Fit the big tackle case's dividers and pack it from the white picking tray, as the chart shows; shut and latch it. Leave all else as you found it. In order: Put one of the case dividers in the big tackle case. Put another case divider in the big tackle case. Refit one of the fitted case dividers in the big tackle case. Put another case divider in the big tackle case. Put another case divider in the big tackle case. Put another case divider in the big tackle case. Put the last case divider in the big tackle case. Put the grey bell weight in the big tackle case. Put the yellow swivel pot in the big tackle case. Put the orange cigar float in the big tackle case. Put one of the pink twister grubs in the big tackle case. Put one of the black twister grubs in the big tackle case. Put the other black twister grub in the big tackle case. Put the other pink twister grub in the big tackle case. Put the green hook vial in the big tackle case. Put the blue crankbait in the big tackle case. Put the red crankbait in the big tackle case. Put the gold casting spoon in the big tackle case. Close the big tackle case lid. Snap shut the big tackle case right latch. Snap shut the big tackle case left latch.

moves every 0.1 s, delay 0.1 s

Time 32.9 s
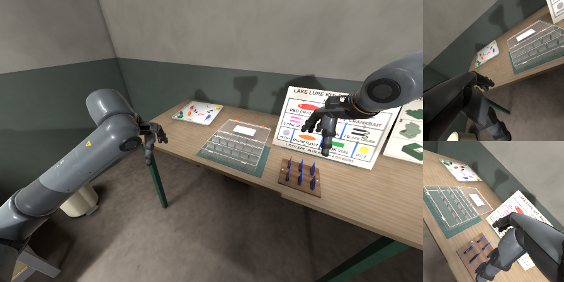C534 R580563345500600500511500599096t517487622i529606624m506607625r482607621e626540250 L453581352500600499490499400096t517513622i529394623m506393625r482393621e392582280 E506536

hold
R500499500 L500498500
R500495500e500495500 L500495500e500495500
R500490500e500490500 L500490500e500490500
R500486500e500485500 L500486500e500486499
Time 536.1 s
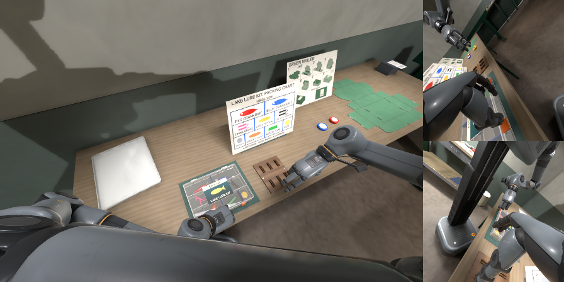C553 R584640307495600495409493460096t517487622i529605624m506607625r487540566e628555250 L508662275492598519410501457024t516482623i526426625m506456575r487460566e403600270 E506554

L497501499
hold
L500500500
hold
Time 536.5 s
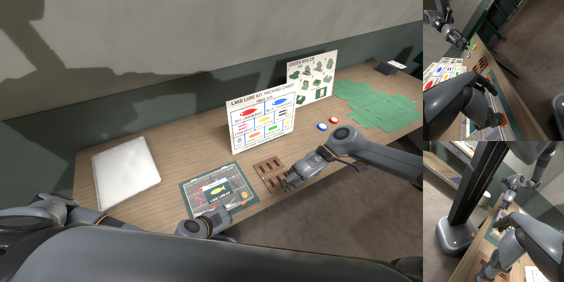C553 R584640307495600495409493460096t517487622i529605624m506607625r487540566e628555250 L507663275492598519410501457024t516482623i526426625m506456575r487460566e401599269 E506554

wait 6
L500501500
L500509500
L500516499
L500517500
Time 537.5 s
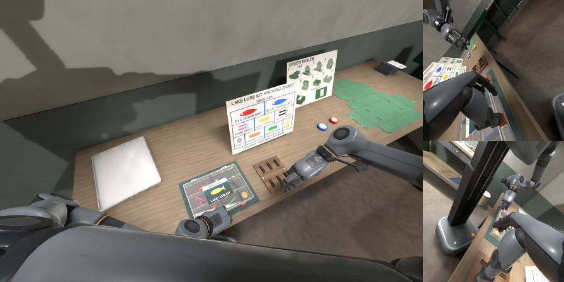C553 R584640307495600495409493460096t517487622i529605624m506607625r487540566e628555250 L507664275492598519410501457024t516482623i526426625m506456575r487460566e401600269 E506554

L500514501
L498510504
L497506505t501500501
L498503505
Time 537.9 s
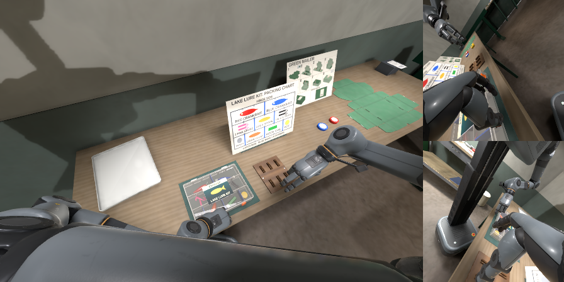C553 R584640307495600495409493460096t517487622i529605624m506607625r487540566e628555250 L507670275492598519410501457024t516482623i526426625m506456575r487460566e402601268 E506554

hold
L499500501
hold
Lt498500499
Lt497500499
hold
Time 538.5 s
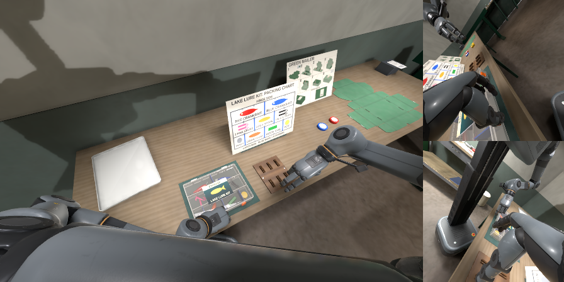C553 R584640307495600495409493460096t517487622i529605624m506607625r487540566e628555250 L506671276492598519410501457024t519481624i526426625m506456575r487460566e402600268 E506554

hold
Lt496500500
hold
hold
L499500501
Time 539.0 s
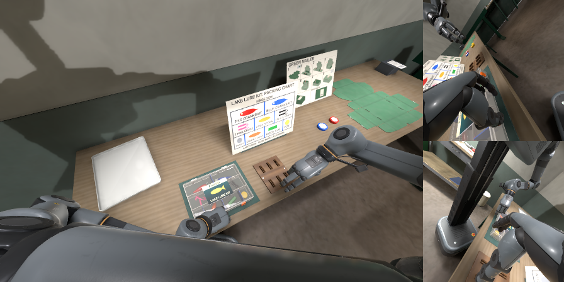C553 R584640307495600495409493459096t517487622i529605624m506607625r487540566e628555250 L506671276492598519410501457024t517482623i526426625m506456575r487460566e402600268 E506554

hold
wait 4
L502498496e503501502
L504494491e504503501
L504483493t499500500e501501501
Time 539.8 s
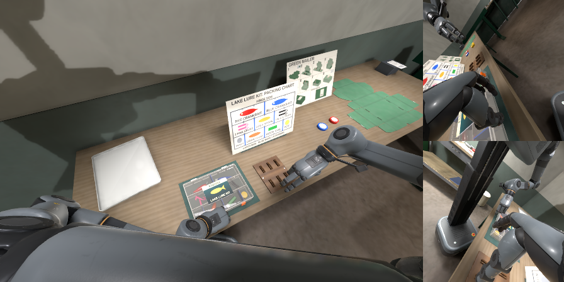C553 R584640307495600495409493460096t517487622i529605624m506607625r487540566e628555250 L507670276492598519410501456024t516481623i526426625m506456575r487460566e402601268 E506554

L503473500t501503500i500497500e498497505
L501466512t502509500i501492500e497491512
L500464524t502514500i501487500
L499466533t501517500i501484500
